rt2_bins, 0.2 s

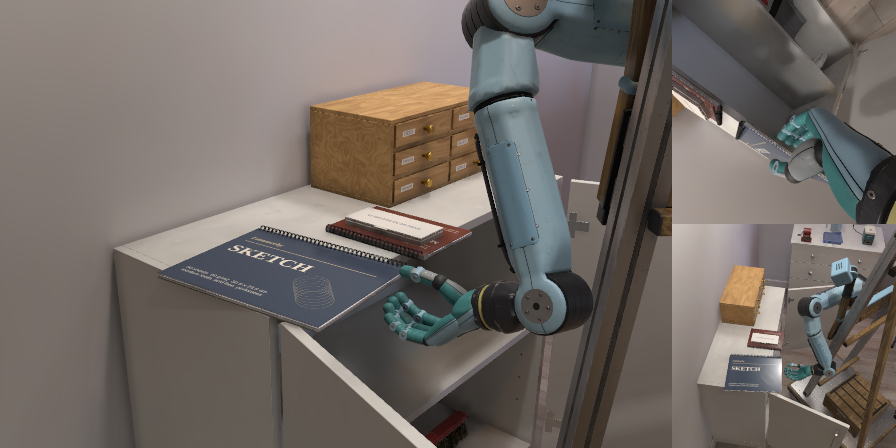R 171 489 814, 65 71 26, 21 15 -96, 32, tips 15 23 124, 21 71 125, 4 71 126, -12 72 122, -27 73 109. Camera -793 647 1270, 94 -6 -35, -6 -100 0

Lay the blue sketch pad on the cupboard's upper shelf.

0 128 128 125 130 124 121 169 128 128 128 128 128 128 128 128 128 128 128 128 128 128 128
